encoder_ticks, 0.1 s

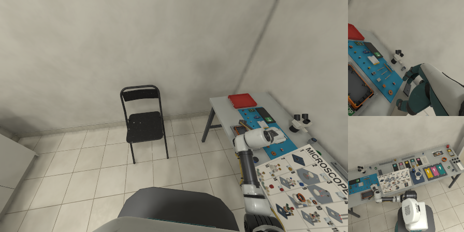R joints 6 15 95 -39 -74 61, 457 -452 195, 12 -38 -92, 50 -78 38, 47, tips 15 16 124, 23 78 125, 6 78 125, -9 40 66, -22 39 60. Torso joints 444. Base. Camera 68 4 783, 65 7 -76, 10 -99 0
2117,2213,3125,1600,1209,2739,47,15,16,124,23,78,125,6,78,125,-9,40,66,-22,39,60,444,0,0,2048

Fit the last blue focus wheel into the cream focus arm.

2109,2230,3071,1694,1224,2678,47,15,15,124,24,78,125,6,77,125,-9,40,66,-21,39,60,444,0,0,2048
